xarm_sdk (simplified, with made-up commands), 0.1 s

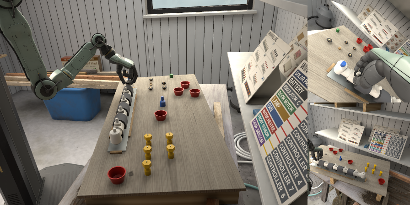R 521 124 807, 0 0 -100, 97 -24 0, 20, tips 19 36 149, 31 74 150, 8 76 150, -14 50 71. Base. Camera 396 -1098 1264, 19 88 -44, 97 -24 -7
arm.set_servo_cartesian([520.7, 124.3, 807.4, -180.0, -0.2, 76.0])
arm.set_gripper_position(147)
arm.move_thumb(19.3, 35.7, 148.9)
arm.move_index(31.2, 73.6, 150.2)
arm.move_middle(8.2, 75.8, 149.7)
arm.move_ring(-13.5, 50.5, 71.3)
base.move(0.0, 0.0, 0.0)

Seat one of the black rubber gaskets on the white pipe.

arm.set_servo_cartesian([520.6, 124.2, 807.4, -180.0, -0.2, 76.2])
arm.set_gripper_position(38)
arm.move_thumb(20.0, 40.8, 147.5)
arm.move_index(30.2, 70.5, 149.4)
arm.move_middle(8.3, 74.5, 149.6)
arm.move_ring(-13.5, 50.5, 71.2)
base.move(0.1, 0.0, 0.0)
